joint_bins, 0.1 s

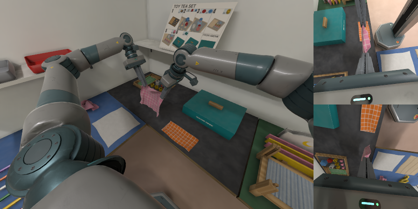R joints 102 -12 -90 80 -81 67 8, 514 318 1011, 5 38 -92, -99 10 -1, 2. L joints 100 75 -90 87 -56 95 -78, 533 475 1022, -5 -53 -85, -100 8 0, 2. Torso joints 645. Base. Head 38 42. Camera 121 55 1376, 58 45 -67, 62 -79 0

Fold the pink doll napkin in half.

129 125 128 124 131 133 125 0 126 129 128 125 131 128 124 0 128 128 128 128 128 128
